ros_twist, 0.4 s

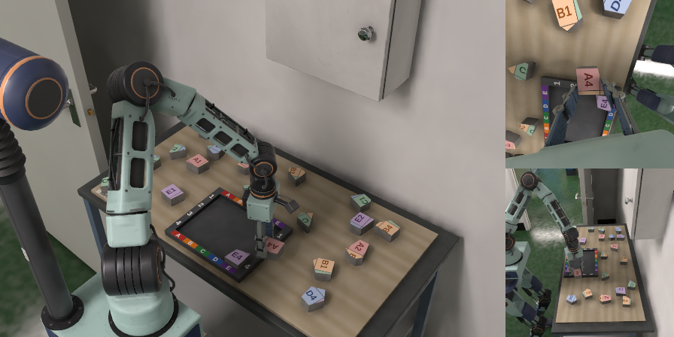R 429 -11 923, 1 0 -100, -92 -39 -1, 54. Base. Camera -397 -698 2094, 57 50 -65, 64 -77 -3

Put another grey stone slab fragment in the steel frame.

twist: {linear: {x: -0.021, y: 0.109, z: -0.001}, angular: {x: -0.01, y: -0.01, z: 1.40}}
gripper: {position: 0.047}
cmd_vel: {linear: {x: 0.000, y: 0.000}, angular: {z: 0.000}}
